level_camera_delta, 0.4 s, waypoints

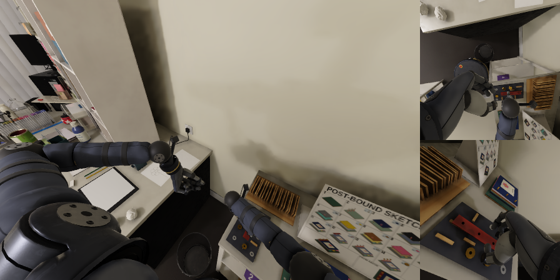R 199 771 258, 4 100 5, 81 0 -58, 23, tips 17 21 106, 17 73 107, 6 44 74, -10 40 66, -21 39 60. L -42 504 324, 87 49 -10, 48 -87 -5, 17, tips 15 -31 125, 24 -62 126, 6 -63 125, -10 -40 66, -21 -39 60. Base. Camera 809, 0 64 77, 100 0 0

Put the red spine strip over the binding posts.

R505532498501503500501t500500500i500500500m500500499r500500499l500500500 L500500500500500500499t501499499i500500500m500500500r500500500l500500500
